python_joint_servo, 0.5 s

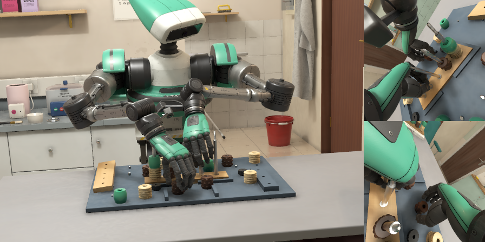R joints 83 22 -65 68 73 -63 -11, 659 -29 45, -1 0 -100, 65 76 -1, 47, tips 15 16 125, 22 77 126, 4 77 126, -12 78 122, -27 80 109. L joints 85 29 -75 104 42 -88 50, 560 38 68, 4 21 -98, -97 26 1, 0, tips 16 -40 125, 21 -52 125, 4 -57 126, -13 -50 121, -27 -52 109. Torso joints 187. Base. Camera 1998 -119 490, -98 8 -20, 9 99 -5
right.servo_j([1.440, 0.384, -1.131, 1.179, 1.282, -1.099, -0.187])
right.gripper.move(0.047)
right.move_thumb(0.015, 0.016, 0.125)
right.move_index(0.022, 0.077, 0.126)
right.move_middle(0.004, 0.077, 0.126)
right.move_ring(-0.012, 0.078, 0.122)
right.move_little(-0.027, 0.080, 0.109)
left.servo_j([1.483, 0.505, -1.304, 1.814, 0.727, -1.531, 0.876])
left.gripper.move(0.000)
left.move_thumb(0.016, -0.040, 0.125)
left.move_index(0.021, -0.052, 0.125)
left.move_middle(0.004, -0.057, 0.126)
left.move_ring(-0.013, -0.050, 0.121)
left.move_little(-0.027, -0.052, 0.109)
torso.move(0.187)
base.move(0.000, 0.000, 0.000)

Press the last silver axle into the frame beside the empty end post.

right.gripper.move(0.046)
left.servo_j([1.479, 0.504, -1.308, 1.814, 0.722, -1.529, 0.878])
left.move_thumb(0.014, -0.046, 0.123)
left.move_index(0.021, -0.052, 0.124)
left.move_middle(0.004, -0.053, 0.124)
left.move_ring(-0.013, -0.049, 0.121)
